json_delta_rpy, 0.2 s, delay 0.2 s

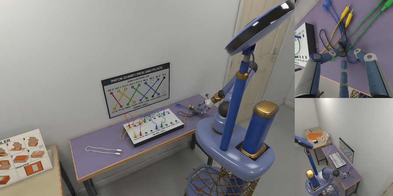R 384 -148 55, 49 38 -78, -62 -47 -62, 26, tips 0 -21 147, 19 11 147, -18 11 146. Base. Camera -480 987 1157, 69 -45 -57, -58 -81 -6

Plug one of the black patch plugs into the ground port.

{"arm": {"position": {"x": 10.5, "y": 7.9, "z": -14.1}, "rotation": {"roll": -0.6, "pitch": 0.8, "yaw": -2.1}, "grip": 0.18}}
